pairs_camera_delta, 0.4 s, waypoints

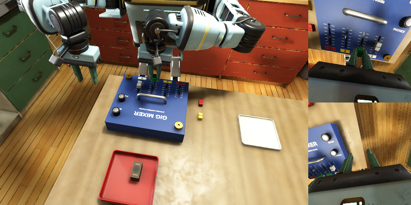R -228 -81 648, -3 66 75, -99 -15 9, 42. L 3 -100 724, -2 65 76, -98 -15 10, 15. Base. Camera 1420, 2 -65 -76

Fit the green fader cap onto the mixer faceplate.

L: position x=+0 y=+3 z=+3 rotation rx=+0.0 ry=+0.0 rz=+0.0 grip=-15 | base forward=+0 left=+0 turn_left=+0.0
